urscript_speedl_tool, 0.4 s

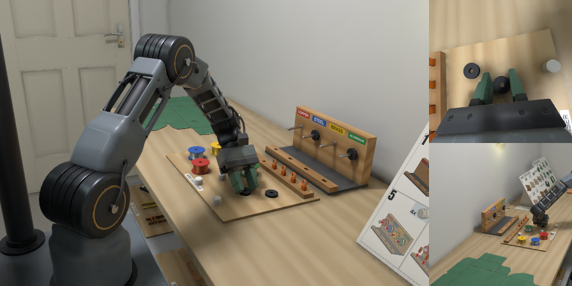R 92 484 922, 29 72 -63, -91 0 -42, 32. Base. Camera 1314, 1 37 93, 100 -2 0

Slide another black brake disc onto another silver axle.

speedl(in_tool([0.038, -0.037, -0.049, 0.09, -0.16, 0.33]), a=5)
rq_move(255)
set_base([0.000, 0.000, 0.000])
